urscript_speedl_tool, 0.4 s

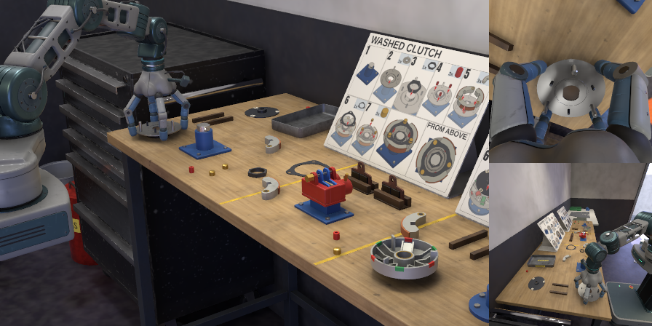R -263 632 1995, 0 100 0, -96 0 -28, 117, tips 0 -67 158, 68 0 158, 0 68 158, -67 0 158. Base. Camera 654, -2 35 94, 100 5 0

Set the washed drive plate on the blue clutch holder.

speedl(in_tool([0.001, 0.000, -0.064, 0.00, 0.00, 0.00]), a=5)
rq_move(93)
set_thumb([0.000, 0.003, 0.000])
set_index([-0.004, 0.000, 0.000])
set_middle([0.000, -0.004, 0.000])
set_ring([0.004, 0.000, 0.000])
set_base([0.000, 0.000, 0.000])
